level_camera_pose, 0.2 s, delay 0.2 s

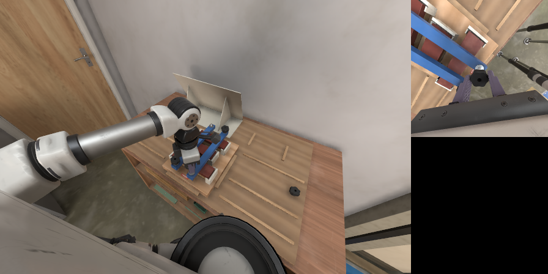R -54 424 270, -1 100 -1, 29 0 -96, 37. Base. Camera 589, 0 72 69, 100 0 0
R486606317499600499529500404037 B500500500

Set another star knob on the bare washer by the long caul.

R486610317499600500529500404028
